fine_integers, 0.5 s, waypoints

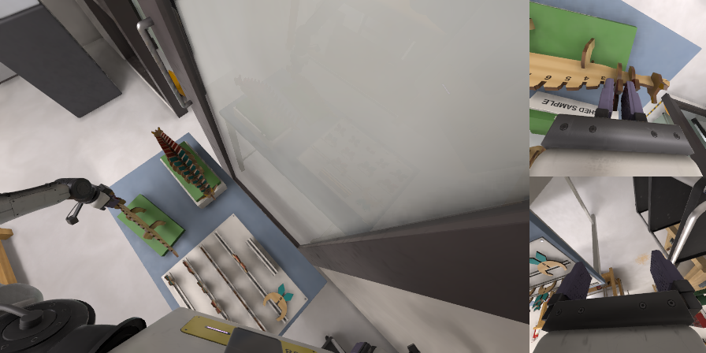R -23 -370 184, -30 7 -95, -62 -77 14, 94. L 254 678 151, 0 0 -100, 36 93 0, 16. Camera 215 13 921, 36 9 -93, 24 -97 0
-2319,-37045,18428,28790,-10546,-4880,9400,25359,67803,15091,5799,30872,-22,1593

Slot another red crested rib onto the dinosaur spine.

-2318,-37048,18430,28790,-10547,-4879,9400,25348,67761,17023,5810,30876,-24,1293
